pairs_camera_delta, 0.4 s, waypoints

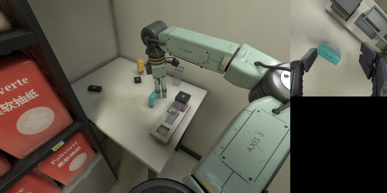R 67 -35 609, 15 70 70, 7 70 -71, 84. Base. Head 18 45. Camera 532, 0 -71 -70

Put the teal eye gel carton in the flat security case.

position x=-19 y=-7 z=+24 rotation rx=+0.8 ry=+18.4 rz=+23.5 | base forward=+0 left=+0 turn_left=+0.0 | head pan=+0.1 tilt=-0.1
